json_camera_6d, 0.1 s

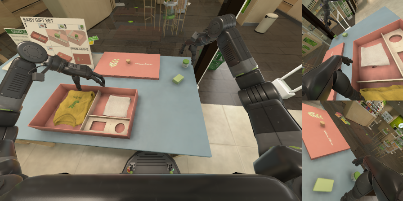R 213 -258 602, 0 54 84, -42 -77 49, 96, tips 15 -12 123, 24 106 124, 6 106 126, -10 40 66, -21 39 59. L -312 -75 528, 0 54 84, -95 26 -16, 96, tips 15 12 123, 24 -106 124, 6 -106 125, -10 -40 67, -21 -39 60. Base. Head 0 52. Camera 516, 0 -54 -84
{"right": {"position": [0.213, -0.258, 0.602], "rotation": [-0.908, 0.351, -0.229, -0.419, -0.766, 0.487], "gripper": 0.096, "thumb": [0.015, -0.012, 0.123], "index": [0.024, 0.106, 0.124], "middle": [0.006, 0.106, 0.126], "ring": [-0.010, 0.040, 0.066], "little": [-0.021, 0.039, 0.059]}, "left": {"position": [-0.312, -0.075, 0.528], "rotation": [0.303, 0.800, -0.518, -0.953, 0.256, -0.162], "gripper": 0.096, "thumb": [0.015, 0.012, 0.123], "index": [0.024, -0.106, 0.124], "middle": [0.006, -0.106, 0.125], "ring": [-0.010, -0.040, 0.067], "little": [-0.021, -0.039, 0.060]}, "base": [0.000, 0.000, 0.000], "head": [-0.002, 0.909]}

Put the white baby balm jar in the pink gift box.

{"right": {"position": [0.218, -0.266, 0.608], "rotation": [-0.916, 0.337, -0.220, -0.402, -0.772, 0.492], "gripper": 0.084, "thumb": [0.015, -0.002, 0.124], "index": [0.024, 0.097, 0.126], "middle": [0.006, 0.096, 0.126], "ring": [-0.010, 0.040, 0.067], "little": [-0.021, 0.039, 0.060]}, "left": {"position": [-0.292, -0.080, 0.524], "rotation": [0.325, 0.793, -0.515, -0.946, 0.275, -0.173], "gripper": 0.092, "thumb": [0.015, 0.003, 0.125], "index": [0.024, -0.100, 0.126], "middle": [0.006, -0.103, 0.126], "ring": [-0.010, -0.040, 0.065], "little": [-0.021, -0.039, 0.060]}, "base": [0.000, 0.000, 0.000], "head": [-0.001, 0.909]}
